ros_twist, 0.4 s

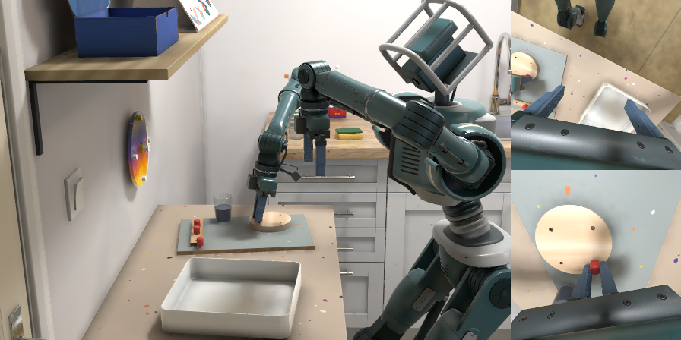R 498 -117 52, 20 2 -98, -5 100 1, 16. L 404 166 277, 0 0 -100, 0 100 0, 110. Base. Camera 778 1783 766, -14 -95 -29, -99 15 -2

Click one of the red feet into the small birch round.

right_twist: {linear: {x: 0.000, y: 0.000, z: -0.009}, angular: {x: 0.00, y: 0.00, z: 0.00}}
right_gripper: {position: 0.000}
left_twist: {linear: {x: 0.000, y: 0.000, z: 0.000}, angular: {x: 0.00, y: 0.00, z: 0.00}}
left_gripper: {position: 0.110}
cmd_vel: {linear: {x: 0.000, y: 0.000}, angular: {z: 0.000}}
